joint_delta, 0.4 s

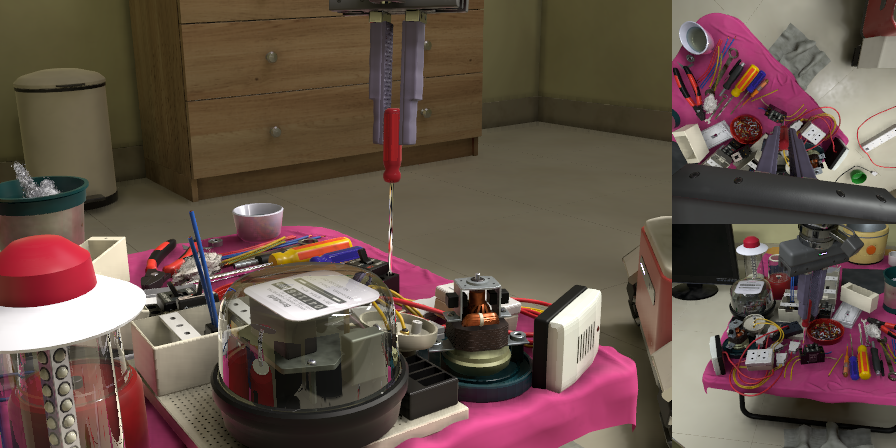R joints -29 85 60 14 30 116, 599 366 172, 2 15 -99, -99 14 1, 15. Camera 461 1158 307, 24 -93 -27, -97 -24 -3

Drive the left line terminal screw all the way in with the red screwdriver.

R484498473427548617491
